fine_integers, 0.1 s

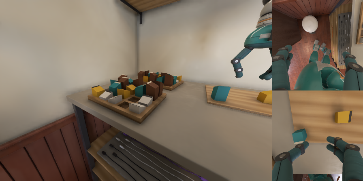R 294 -554 921, -5 4 -100, -82 -58 1, 46, tips 0 -32 146, 12 31 147, -12 31 146. L 299 165 1066, 1 0 -100, 32 -95 0, 126, tips 0 75 145, 12 -74 147, -12 -74 147. Base. Head -26 20. Camera 183 -41 977, 85 -41 -34, -44 -90 0
29364,-55366,92119,-27710,14389,939,4588,0,-3185,14566,1151,3127,14687,-1152,3100,14631,29910,16499,106613,-30996,-5096,-170,12610,0,7514,14545,1151,-7404,14655,-1152,-7405,14655,0,0,0,-4512,3483

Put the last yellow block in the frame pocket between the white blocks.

27008,-61176,91333,-28069,14102,322,4613,0,-3191,14562,1152,3106,14687,-1151,3110,14624,29888,16463,106593,-30987,-5095,-170,12610,0,7515,14544,1151,-7404,14655,-1152,-7404,14655,2,3,1,-4512,3481
